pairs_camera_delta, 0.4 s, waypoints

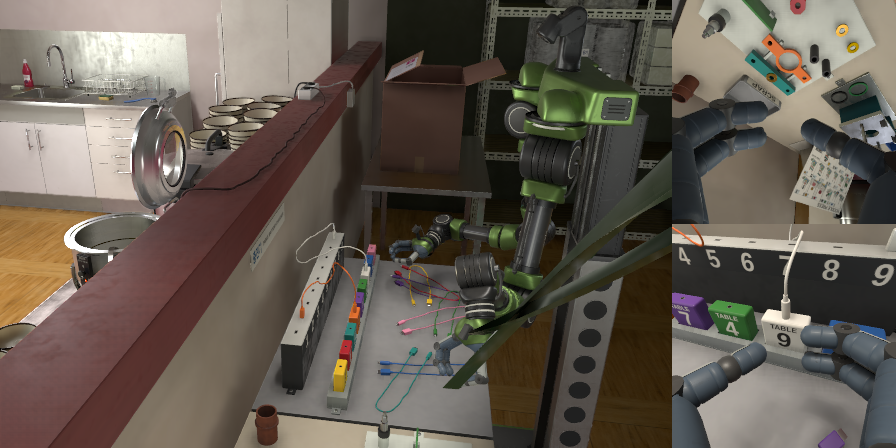R 194 119 2177, -94 34 -2, -18 -44 88, 26, tips 0 -22 130, 12 21 130, -12 21 131. L 240 327 1294, -40 89 22, 52 42 -75, 25, tips 0 22 129, 12 -20 131, -12 -20 131. Base. Camera 1097, 1 -92 -39

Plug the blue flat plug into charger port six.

R: position x=+11 y=+31 z=-71 rotation rx=+14.3 ry=-16.9 rz=-4.5 thumb thumb_x=+0 thumb_y=+0 thumb_z=+0 index index_x=+0 index_y=+0 index_z=+0 middle middle_x=+0 middle_y=+0 middle_z=+0 | L: position x=+0 y=+0 z=+0 grip=-1 thumb thumb_x=+0 thumb_y=+0 thumb_z=+1 index index_x=+0 index_y=+0 index_z=+0 middle middle_x=+0 middle_y=+0 middle_z=+0
